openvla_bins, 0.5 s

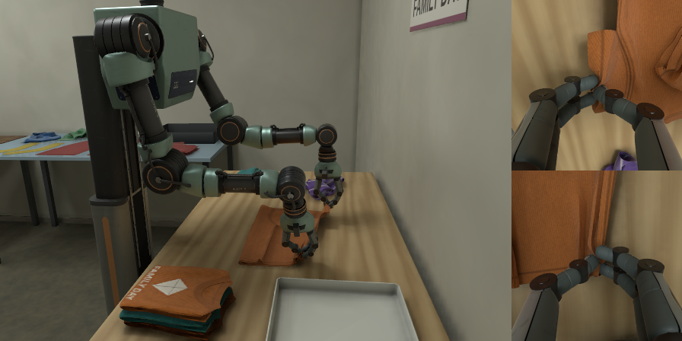R 128 225 1109, 17 81 56, 98 -7 -20, 0, tips 0 -6 143, 12 7 145, -12 8 145. L 251 110 1367, 7 97 22, -94 -1 35, 0, tips 0 4 142, 12 -7 145, -12 -8 145. Base. Camera 565, -3 -96 -28

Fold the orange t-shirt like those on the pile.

126 120 126 135 136 121 0 128 129 128 128 128 128 128 127 128 101 109 126 112 116 108 0 128 128 128 128 128 128 128 128 128 128 128 128
